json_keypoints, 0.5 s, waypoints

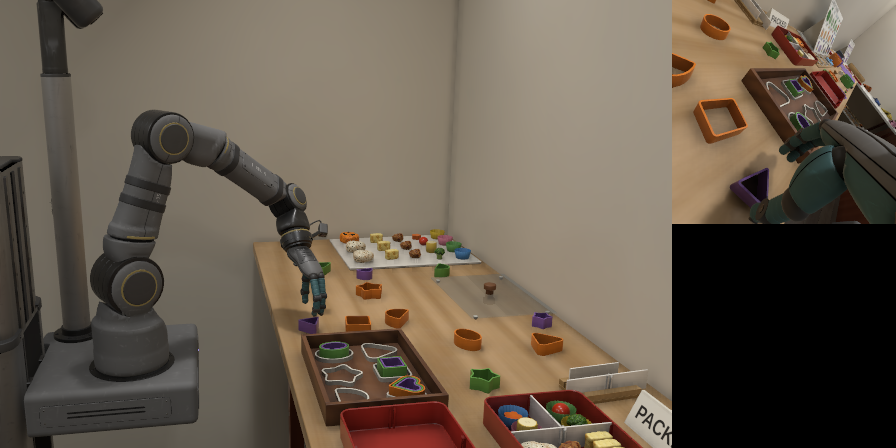R 403 75 57, 0 0 -100, 22 -97 0, 59, tips 12 3 105, 17 75 106, 3 75 105. Base. Camera 198 -1232 547, 18 95 -24, 98 -19 1
{"arm": {"points": [403.3, 74.9, 177.5, 394.2, 113.3, 57.5, 411.7, 36.6, 57.5], "thumb": [12.3, 3.4, 104.8], "index": [17.3, 74.5, 105.7], "middle": [3.4, 74.8, 105.5]}, "base": [0.0, 0.0, 0.000]}

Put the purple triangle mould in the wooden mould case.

{"arm": {"points": [404.1, 73.1, 175.9, 395.1, 112.0, 56.0, 412.6, 35.0, 55.7], "thumb": [12.4, 3.2, 104.7], "index": [17.2, 74.1, 105.7], "middle": [3.4, 74.5, 105.5]}}
